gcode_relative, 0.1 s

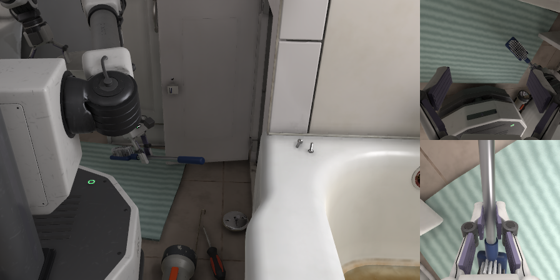R 446 -269 136, -25 -33 -91, -74 67 -4, 13. L 657 30 367, -9 -28 -96, 2 -96 28, 96. Camera -654 -376 896, 84 -7 -54, -8 -100 1

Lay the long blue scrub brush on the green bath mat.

T1 G91 G1 X7.5 Y17.5 Z-12.6 A2.5 B-1.6 C-2.4 S0.0
